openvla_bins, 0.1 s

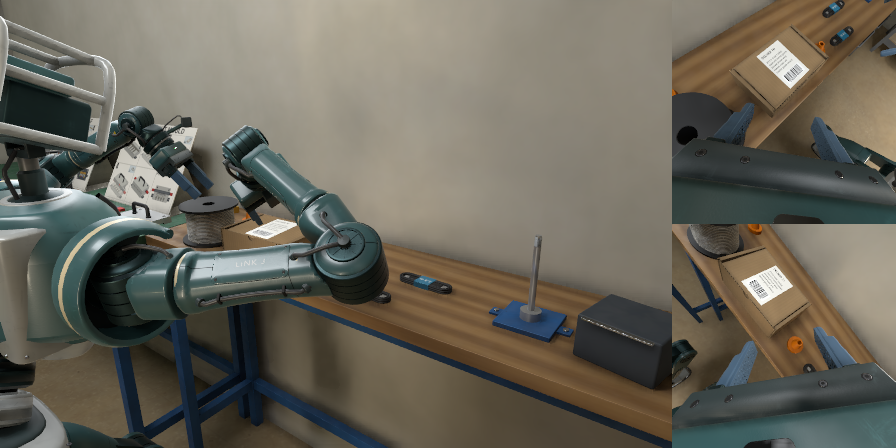R -121 -36 995, 13 42 90, 81 -57 15, 80. L -320 -85 1171, 67 72 18, -9 32 -94, 80. Base. Camera 463, -3 -95 -32

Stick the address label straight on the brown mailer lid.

128 128 128 128 128 128 186 120 125 129 128 119 125 186 128 128 128
